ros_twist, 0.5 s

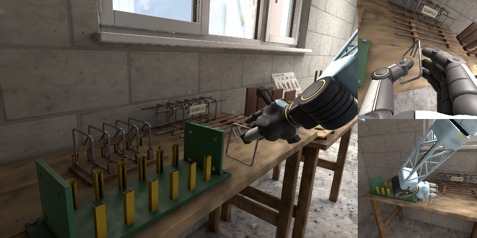R 382 -367 95, 72 -50 -48, -35 -86 37, 16, tips 0 -21 176, 30 18 178, 0 18 178, -30 19 178. Camera 132 344 318, 58 -78 -25, -80 -60 2

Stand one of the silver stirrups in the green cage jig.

twist: {linear: {x: 0.002, y: 0.009, z: 0.003}, angular: {x: 0.06, y: 0.12, z: -0.02}}
gripper: {position: 0.016}
thumb: {thumb_x: 0.000, thumb_y: 0.000, thumb_z: 0.000}
index: {index_x: 0.000, index_y: 0.000, index_z: 0.000}
middle: {middle_x: 0.000, middle_y: 0.000, middle_z: 0.000}
ring: {ring_x: 0.000, ring_y: 0.000, ring_z: 0.000}
